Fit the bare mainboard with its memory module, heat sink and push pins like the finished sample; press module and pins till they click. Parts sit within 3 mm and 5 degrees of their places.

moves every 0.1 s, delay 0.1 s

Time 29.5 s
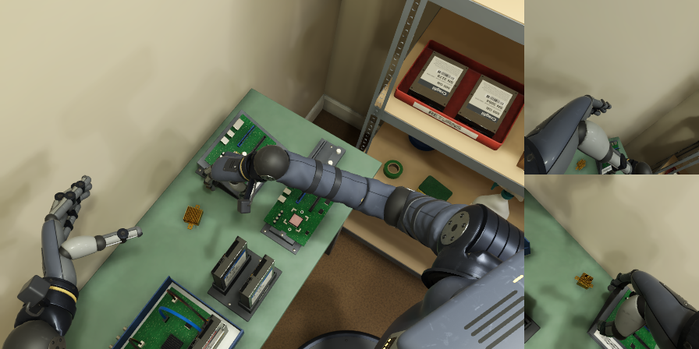C564 R477779374500600501407500537058t515510624i524583625m506583625r490540566l478539560e575756353 L443678321564531570574500432096t515512623i521394624m504394625r487393622l472396602e452712210

R457519490500494500500
R466530492500496501500
R479534496500498501500
R491531498500499501500
R498520500
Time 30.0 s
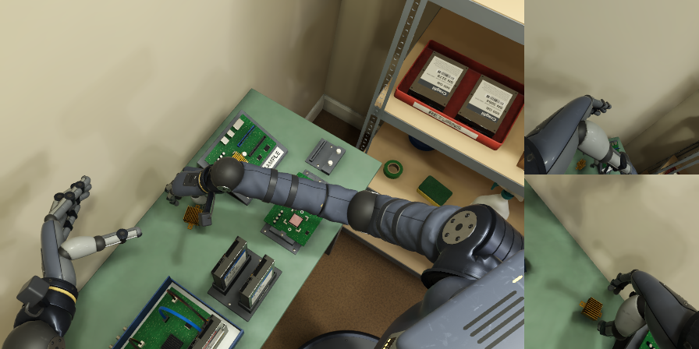C564 R457790369501600501404501528058t515510624i524583625m506583625r490540566l478539560e557754349 L443678321564531570574500432096t515512623i521394624m504394625r487393622l472396602e452712210

R501510500
R501504500
hold
hold
hold
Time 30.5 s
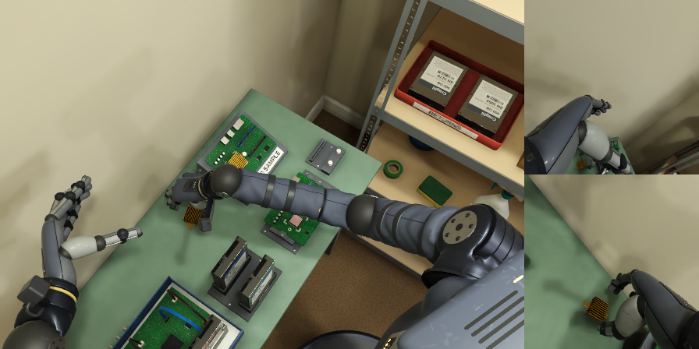C564 R456796369500600501404500528058t515510624i524583625m506583625r490540566l478539560e558755347 L443678321564531570574500432096t515512623i521394624m504394625r487393622l472396602e452712210

hold
R501506501t500501500i500499500m500499500
R501513501499500500500
R501520500
R501523500
R500519499
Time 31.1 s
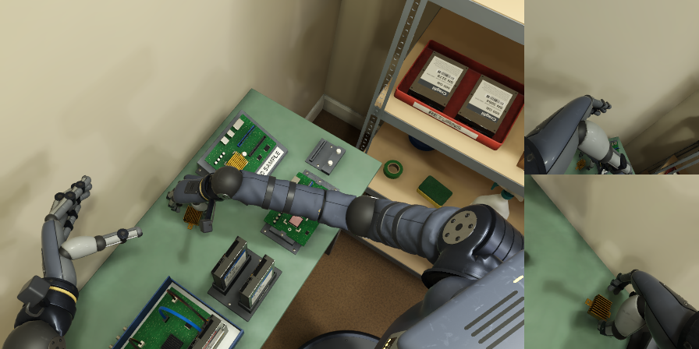C564 R456802369500600500404500528056t515511624i524582625m506583625r490540566l478539560e558756346 L443678321564531570574500432096t515512623i521394624m504394625r487393622l472396602e452712210

R500511499
R500505500
R500503500
R500502500
hold
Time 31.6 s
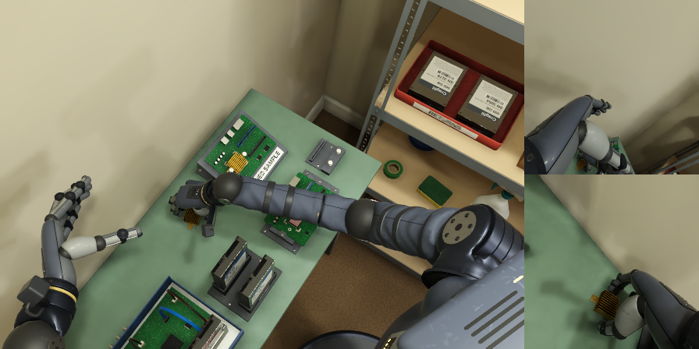C564 R456807369500600500404500528056t515511624i524582625m506583625r490540566l478539560e558756345 L443677321564531570574500432096t515512623i521394624m504394625r487393622l472396602e452712210

hold
R500499500t500504500i500496500m500496500
Rt500505500i500495500m500495500
Ri500495500m500495500
Rt500504500i500495500m500495500
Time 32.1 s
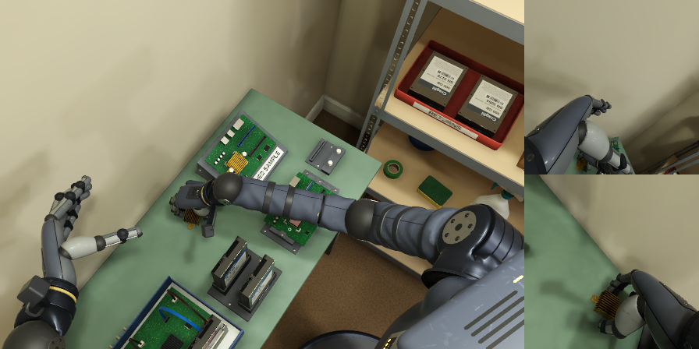C564 R456807369500600500404500528049t515515624i524578625m506579625r490540566l478539560e558756345 L443677321564531570574500432096t515512623i521394624m504394625r487393622l472396602e452712210

Rt500504500i500495500m500495500
Rt500504500i500495500m500495500
Rt500504500i500495500m500495500
Rt500504500i500495500m500495500
Rt500499500i500499500m500498500
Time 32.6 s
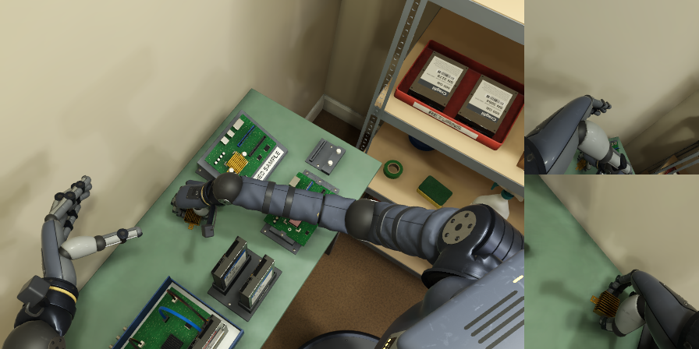C564 R456807369500600500404500528038t515519625i524572626m506572626r490540566l478539560e558756345 L443677321564531570574500432096t515512623i521394624m504394625r487393622l472396602e452712210

Rt500504499i499498499m500498499l501500499
Rt501510498i499497499m500497498r500500498l501501498
Rt501514498i499495499m500496498r500500497l501500497
Rt501512498
Ri500494499m500494499r500500497l501500497
Ri500493499r500500497
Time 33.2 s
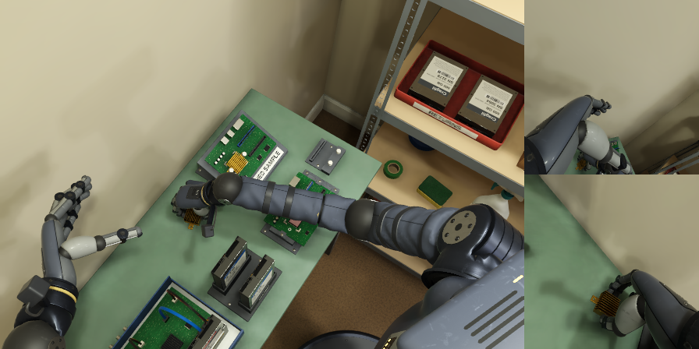C564 R456807369500600500404500528036t515521624i523572625m507572625r490540563l479539557e558756345 L443678321564531570574500432096t515512623i521394624m504394625r487393622l472396602e452712210

Rl501500498
Rr500500497l500500498
R500498500
R500491500r500501497l500500498
R502483500
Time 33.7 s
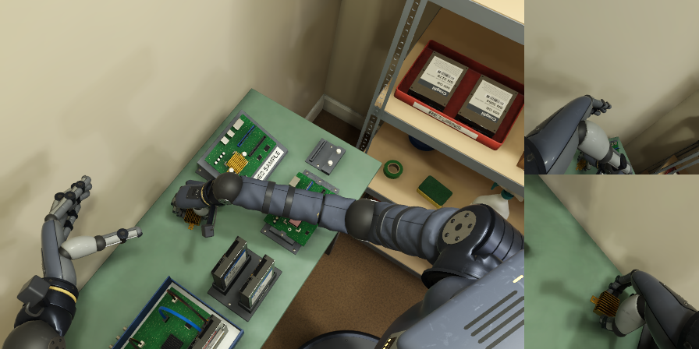C564 R456807369500600500404500528036t515520624i524571626m507571625r490540559l479539554e558756345 L443678321564531570574500432096t515512623i521394624m504394625r487393622l472396602e452712210

R510474499500502500500i499494499r500501498l500501498
R521471499500503500500
R535478498500505500500
R547489497500506499500r500501499l500501499
R553497497499507499500
